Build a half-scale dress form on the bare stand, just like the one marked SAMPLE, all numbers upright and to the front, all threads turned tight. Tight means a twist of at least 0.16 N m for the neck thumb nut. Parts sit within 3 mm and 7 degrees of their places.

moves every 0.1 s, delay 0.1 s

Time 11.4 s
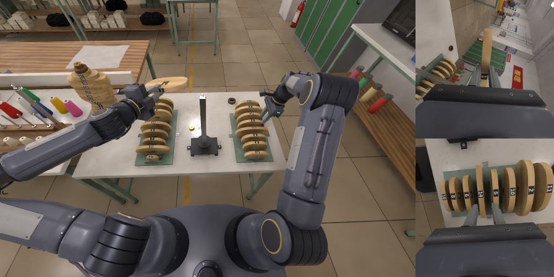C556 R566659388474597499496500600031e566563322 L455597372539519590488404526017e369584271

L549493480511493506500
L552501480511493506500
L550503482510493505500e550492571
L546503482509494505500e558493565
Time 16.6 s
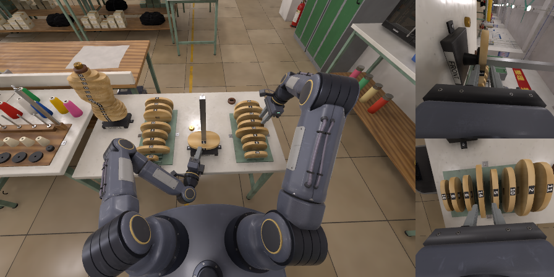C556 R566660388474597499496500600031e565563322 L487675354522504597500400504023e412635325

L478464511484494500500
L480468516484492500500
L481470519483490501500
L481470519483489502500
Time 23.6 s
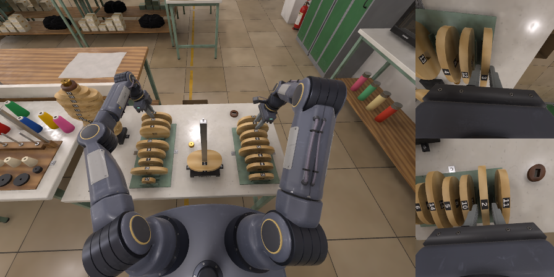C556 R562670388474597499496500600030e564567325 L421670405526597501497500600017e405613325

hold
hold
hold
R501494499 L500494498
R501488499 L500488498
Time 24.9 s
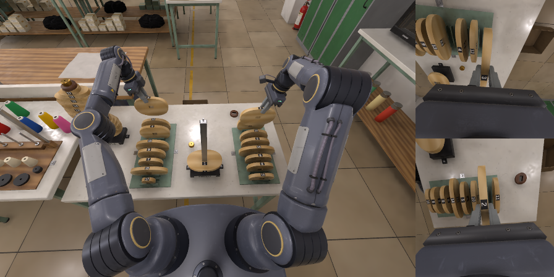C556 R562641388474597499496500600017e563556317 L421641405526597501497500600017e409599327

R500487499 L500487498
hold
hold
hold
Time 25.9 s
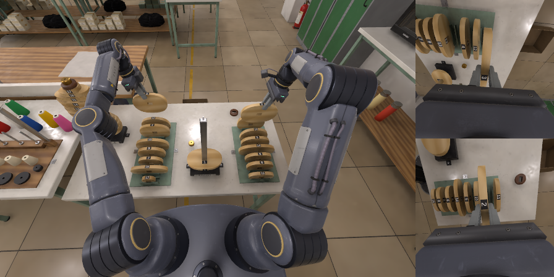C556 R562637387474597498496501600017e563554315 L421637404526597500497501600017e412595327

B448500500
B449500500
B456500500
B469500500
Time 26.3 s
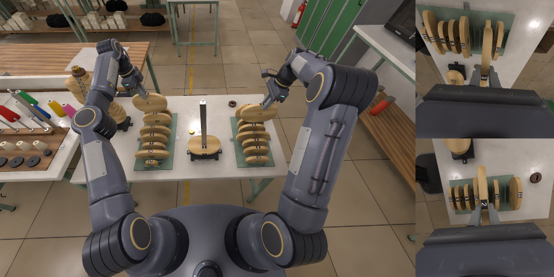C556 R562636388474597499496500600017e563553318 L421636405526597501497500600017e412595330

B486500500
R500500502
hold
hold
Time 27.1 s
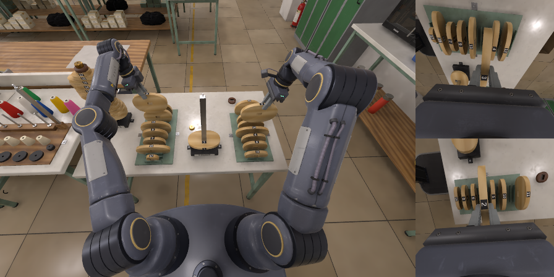C556 R562636388474597499496500600017e563554315 L421636405526597501497500600017e412596327

R498499500503499501500
R495500502508499502500
R492500504513498503500
R489501506516497504500
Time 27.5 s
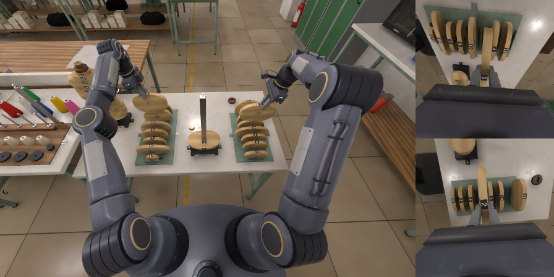C556 R561637389472596506495493600017e563552314 L421636405526597501497500600017e412596327

R488501507518496505500
R488501507519497505500
R488500508520497505500
R488500507519496505500
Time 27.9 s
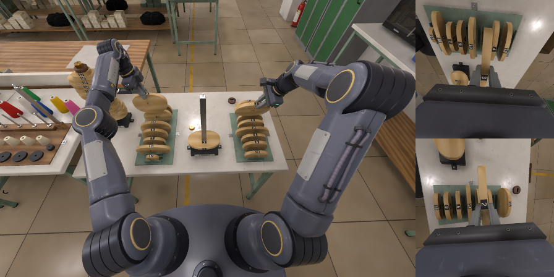C556 R555638392465589529492466594017e567548307 L421636405526597501497500600017e413596327

R488500507519496505500
R487500507519497505500
R487499507520497505500
R487499506519496505500
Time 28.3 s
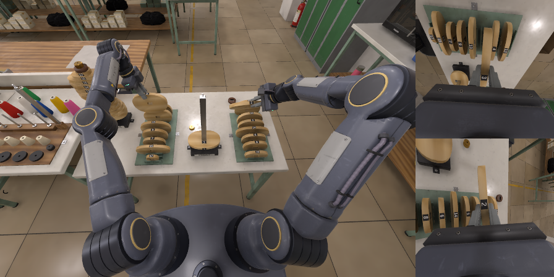C556 R550638396458575550490441580017e575547303 L421636405526597501497500600017e413596327

R487500505519496506500
R487500505519496506500
R488499505519496505500
R487497504519496505500
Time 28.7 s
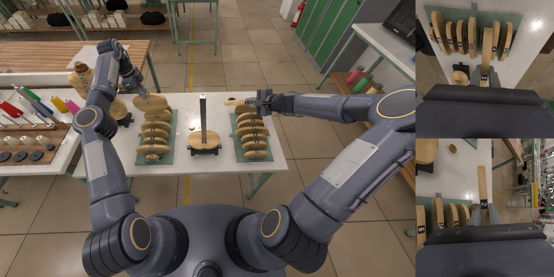C556 R544639399450556566492421561017e592556301 L421636405526597501497500600017e413596328

R486489500517498504500
R487478494516500503500
R485462485513501502500
R485452479511503501500e524541482
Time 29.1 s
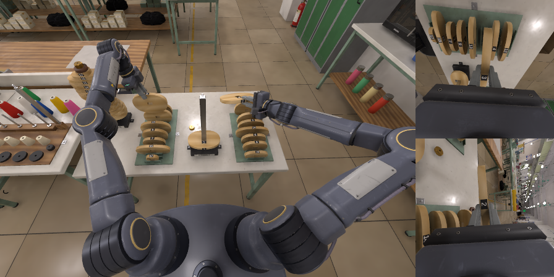C556 R539634398446538575494409542017e614581296 L421636405526597501497500600017e412596327

R483447475510505500500e514525487
R484447474509505501500e507514492
R483446475509505501500e502503497
R483448475508505500500e499495500
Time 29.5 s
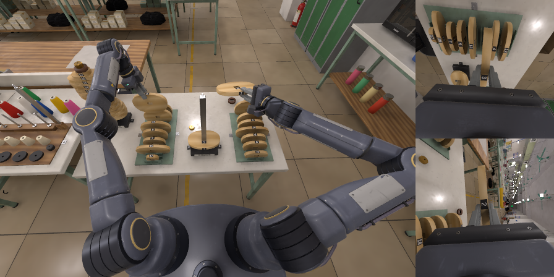C556 R533612388452527583497405530017e622592290 L421636405526597501497500600017e413596328

R480453473508505500500e495493506
R475461473509505500500e492493513
R467478473509506500500e485501530
R459492472509506500500e474506546
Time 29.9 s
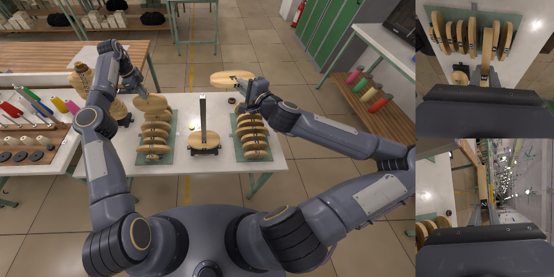C556 R524595377459517590499402519017e620589292 L421636405526597501497500600017e412596328

R454500472509506500500e463504556
R452503472509506500500e450499560
R455504473508505500500e444497555
R463504476507504500500e445498544
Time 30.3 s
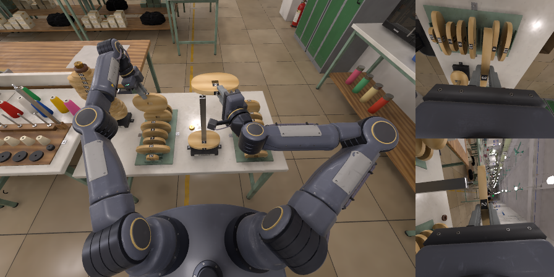C556 R505595366467506594500400506017e605590313 L421636405526597501497500600017e413596328

R476502484505503500500
R486501490503502500500
R495500495
hold
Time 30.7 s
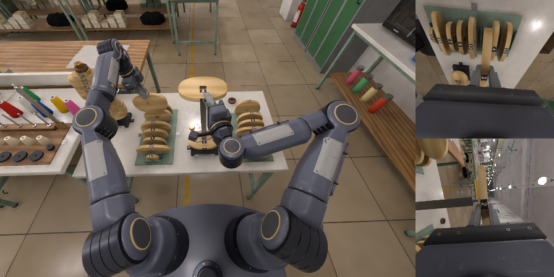C556 R496596360471500596500400500017e588589326 L421636405526597501497500600017e413596328

hold
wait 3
R501500499
hold
hold
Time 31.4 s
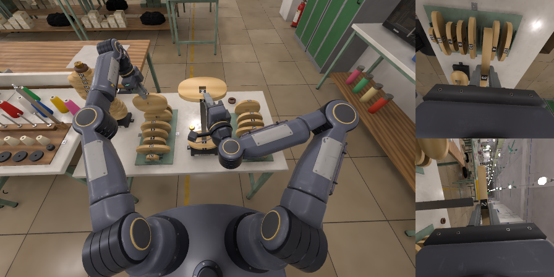C556 R496596360471500596500400500017e587589326 L421636405526597501497500600017e413596328

hold
R500502499
R500506499
R500511499
R501515499
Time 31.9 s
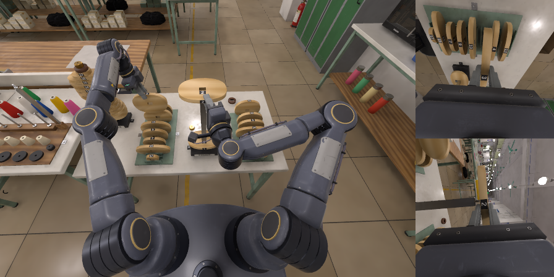C556 R496598360471500596500400500017e587590327 L421636405526597501497500600017e413596328

R501522499
R501529499
R500539499e496530509
R500545499
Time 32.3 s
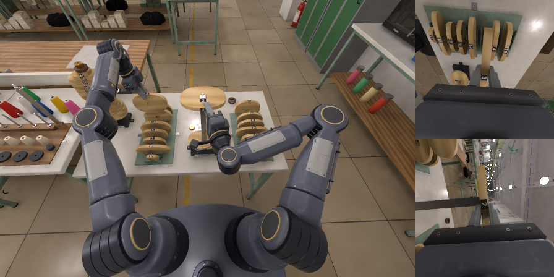C556 R496609360470500596500400500017e586595329 L421636405526597501497500600017e413596328

R500549499
R500550499
R501550499
R501550499
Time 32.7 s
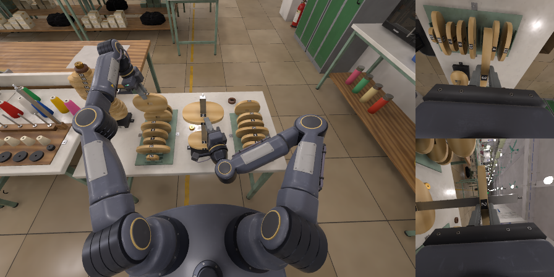C556 R496630360471500596500400500017e583610332 L421637405526597501497500600017e412596328

R500549499
R500549499
R501549499
R501549499
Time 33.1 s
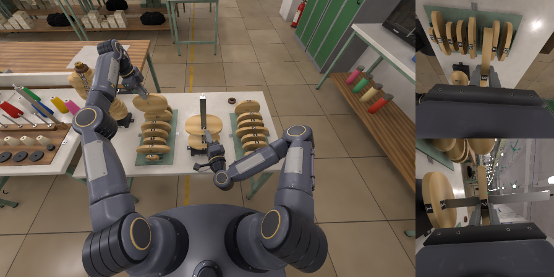C556 R496652360470500596500400500017e581623332 L421637405526597501497500600017e412596327

R500542499
R500537499
R500524499
R501513499500500500510
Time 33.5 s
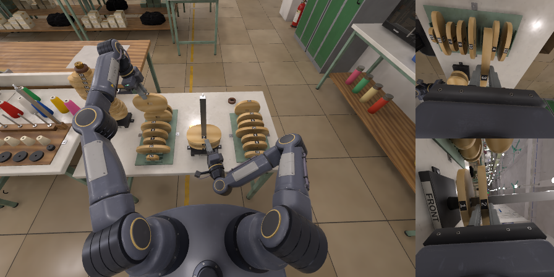C556 R496669360470500596500400500017e578635331 L421637405526597501497500600017e412596327

R501505499500500500506
hold
hold
hold
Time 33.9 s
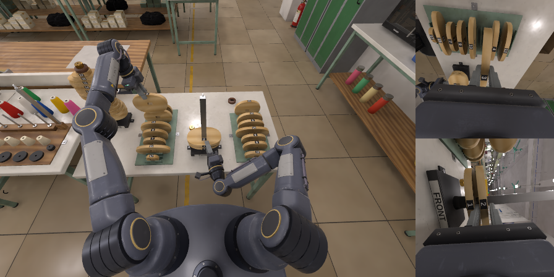C556 R496671360470500596500400500023e578637330 L421637405526597501497500600017e412596327

hold
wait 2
R502499495 L503496497504500500500
R504498491 L508493493508501500500
R507493487498500500500 L511490488512502500500
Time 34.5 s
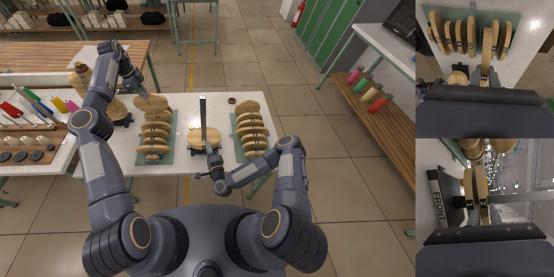C556 R496671359470500596500400500023e578637330 L422636404525597504497497600017e410596326

R511487485496500500508 L516488486514502499500
R516478491492501500500 L518486485516502499500
R520468500488502500500 L520484484519502499500
R520470507484503499500 L520484483520502499500
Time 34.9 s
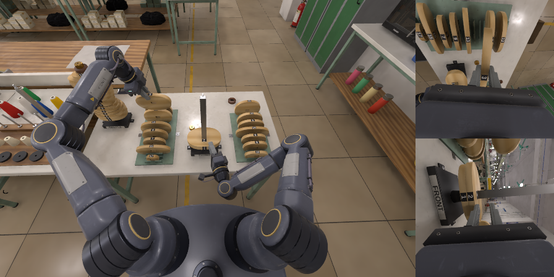C556 R501665355471509595500400509023e583633329 L428632399526594524500475597017e392595314

R517476512482505499500 L521484483520503499500
R515481515481506499500 L521483483520503500500
R514484515481507498500 L521483483520503499500e481501474
R513484515481507498500 L521482483520502499500e484503477
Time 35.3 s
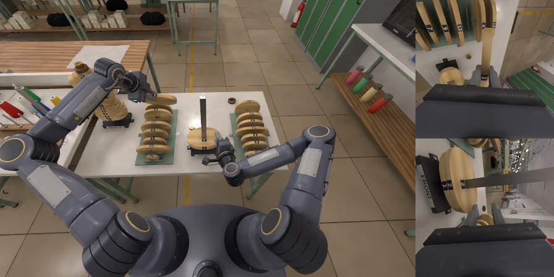C556 R508655361478534592500406535031e593616327 L437625393527583549503448585017e380594301

R512484515481506499500 L520481482520502499500
R514483515481507499500e509466490 L522474480520502500500
R514483513481507498500e506470491 L522467477519500500500
R516485514481506499500e507474489 L524460475520499499500
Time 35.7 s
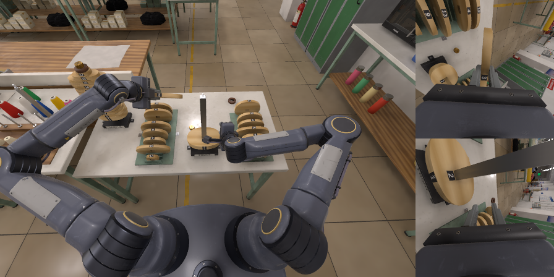C556 R513648367488558581502419558031e597601323 L445616385529565570505426567017e374593291

R520489515481504500500e511480486 L523456474520498499500e498487486
R529495518480501501500e519489481 L525456473520498499500e500488491
R538502521480498503500e525499477 L527459474519498499500e503489499
R545507523481497504500e525507478 L534471476519498500500e509493513
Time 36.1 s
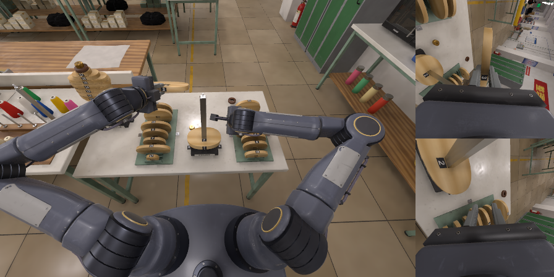C556 R523644375491578562505439579031e602592318 L455598375527542587502410543017e373586285

R547509523482496504500e519512483 L542486479518498500500e517498531
R548510524481495504500e512516491 L548499480518498499500e527502547
R548510524481495504500e505517500 L550504481517498499500e539504557
R547509523481495504500e497516507 L548505482516498499500e546504558
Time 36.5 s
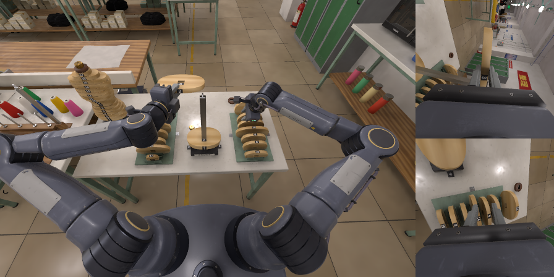C556 R543648386483591537503463593031e610596310 L473594366524518595501402519017e379585296

R548508524481495504500e489515515 L544505483514499499500e551503551
R542511521482496504500 L533504486510499500500e542504538
R535516516484497503500 L520502491506500500500e527502521
R522518509488497501500 L508500495e513501508
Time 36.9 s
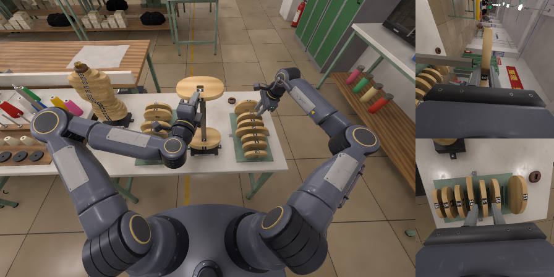C556 R561653395475596510498489599031e606603315 L489596360523501597500400501017e398586317

R511518503492499500500
R503512499496500499500
R501506498498500499500 L499499499501500500500
R500500499
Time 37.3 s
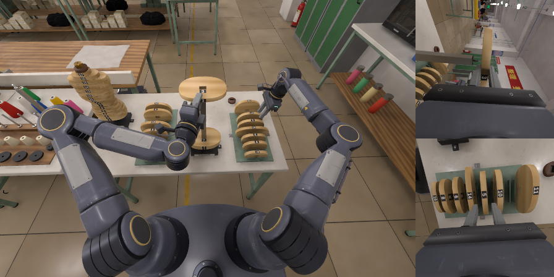C556 R566659396474597499496500600031e600607321 L490596359523500597500400500017e401586319

hold
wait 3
R498499499 L499499499
hold
hold
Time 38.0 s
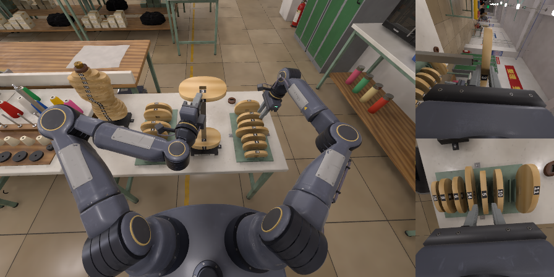C556 R566660397474597499496500600031e600607321 L490596359523500597500400500017e401586319

L499499499
hold
L499500499
L499504499
L499508499
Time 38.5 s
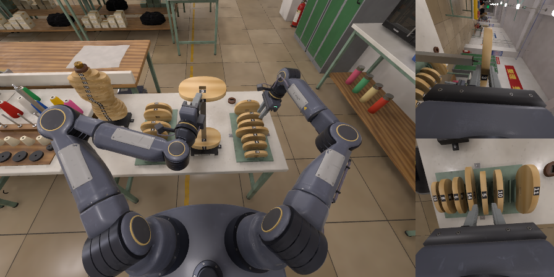C556 R565660397474597499496500600031e600607321 L490596360523500597500400500017e401586319

L499512499
L499517499
L499526499
L499535499
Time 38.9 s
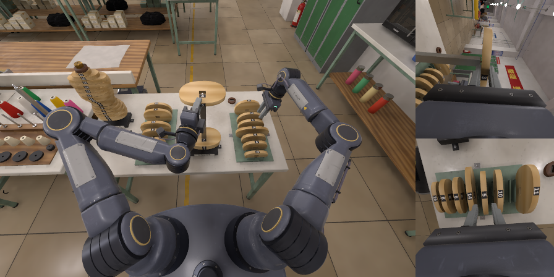C556 R565660397474597499496500600031e600607321 L490603360523500597500400500017e401589320

L499543499e506532510
L500551499e506539511
L499553499e506541508
R500498499 L499555499
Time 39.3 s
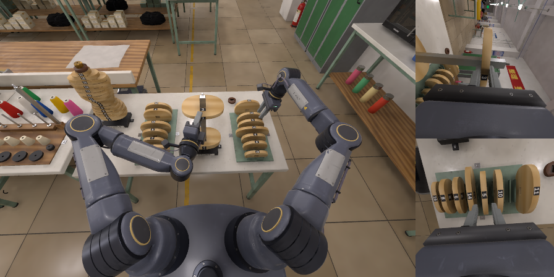C556 R565659397474597499496500600031e600607321 L490622360523499597500400499017e404602324

L499555499
L499554499
L499554499
L500553499
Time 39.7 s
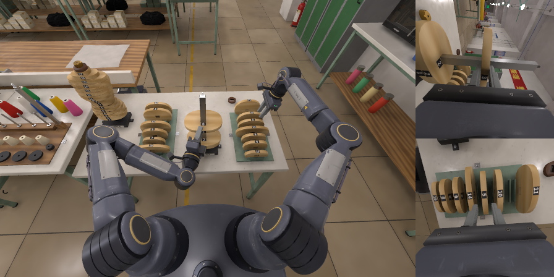C556 R565658397474597499496500600031e600606321 L490645360523499597500400499017e406617326

L500546499
L499539499
L499526499
L500514499499500500510
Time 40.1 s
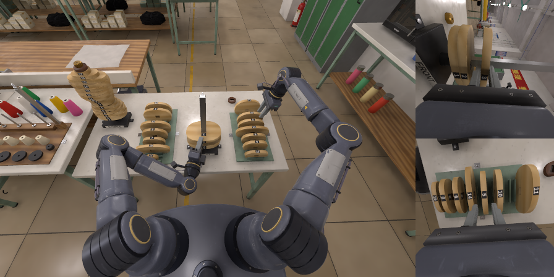C556 R565658397474597499496500600031e600606321 L490663360523499597500400499017e409630325

L500505499499500500506
hold
L499499499
hold
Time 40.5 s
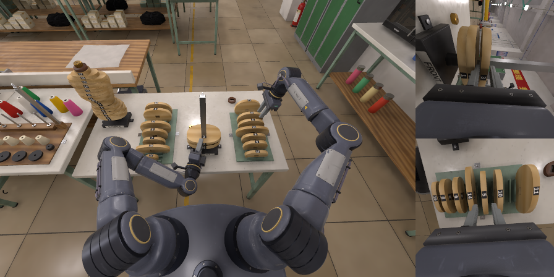C556 R565658397474597499496500600031e600606321 L490666360523500597500400500022e409632325

hold
hold
R499499499
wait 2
L498500495
L496499490
L492493485498500500500
L487485484495499500508
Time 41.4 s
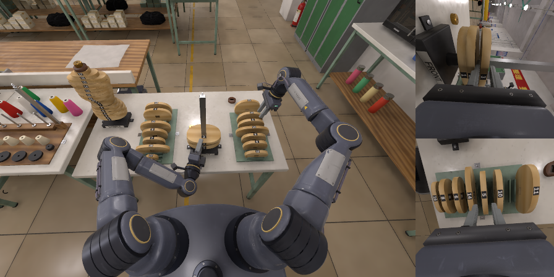C556 R565659397474597499496500600031e600606321 L489666358523500597500400500022e409632325

L482473493491498499500
L479465502487497498500
L478471511484495499500
L480477517484493499500
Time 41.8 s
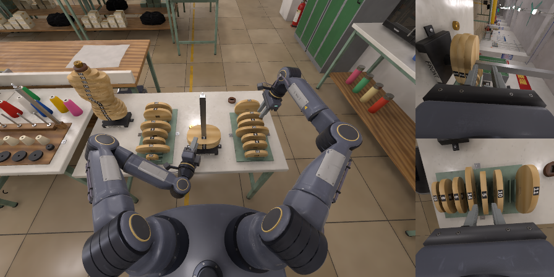C556 R565658397474597499496500600031e600606321 L482657355520513597499401513030e401623322

L481480520483491498500
L482480521483491498500
L482481521483491498500
L482481521483491498500
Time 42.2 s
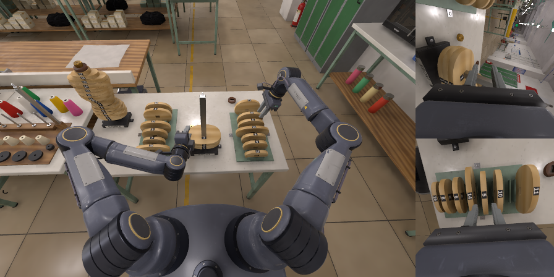C556 R565659397474597499496500600031e600606321 L474647364510536593494407536030e393607318

L482481521482490498500
L482481520482491498500e496473491
L482482519483492498500e498480493
L480484519483492498500e500484495
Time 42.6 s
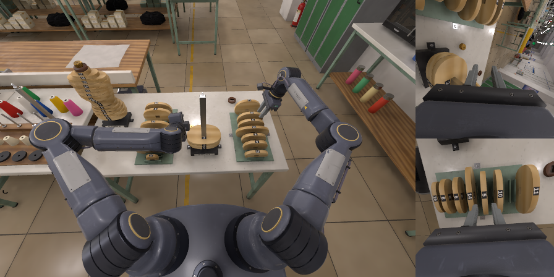C556 R565659397474597499496500600031e600607321 L467640373500558582485419557030e391594313

L476492519483496498500e495492492
L471500521483501496500e488500488
L463510523482504495500e483511487
L461515522483507495500e486518491
